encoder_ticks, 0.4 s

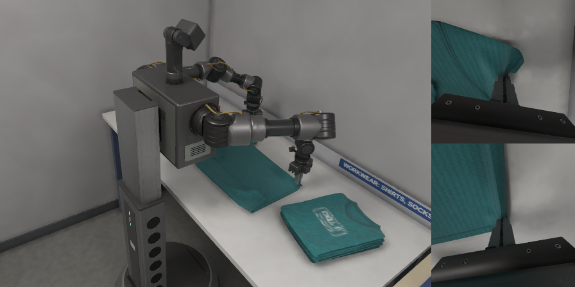R joints 92 30 -125 89 -55 0 59, 557 -283 32, 5 0 -100, 100 0 5, 3. L joints 88 6 -122 48 -63 18 16, 661 185 53, 2 0 -100, 86 -51 2, 3. Torso joints 784. Base. Camera -577 -1069 1046, 52 66 -53, 81 -59 6
3100,2391,623,3061,1427,2048,2723,3,3051,2122,663,2594,1330,2256,2235,3,784,0,0,2048

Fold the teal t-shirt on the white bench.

3117,2441,657,3168,1408,1959,2762,0,3123,2212,720,2827,1304,2169,2397,0,784,0,0,2048
